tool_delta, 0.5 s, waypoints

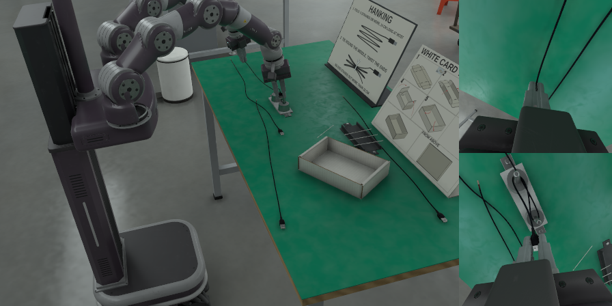R 130 751 1451, 17 98 11, 99 -17 -1, 14. L 5 799 1905, 17 97 16, -88 23 -41, 2. Base. Camera 838, -4 56 82, 100 7 0

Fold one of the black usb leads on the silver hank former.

R517561538483504436487 L500500500500500500498 B500500500
